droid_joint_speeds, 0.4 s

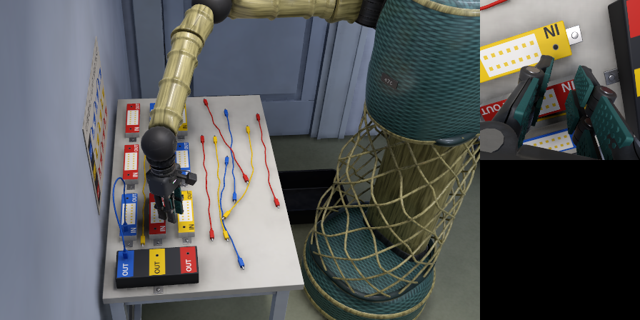R joints 97 24 64 73 110 68 -75, 897 -92 87, -4 10 -99, 89 45 1, 26. Torso joints 715. Camera 1385 810 1219, -46 -58 -68, -81 59 4

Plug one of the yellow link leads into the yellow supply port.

[-0.06, 0.30, 0.11, 0.33, 0.22, -0.44, 0.84, 0.77, 0.000]
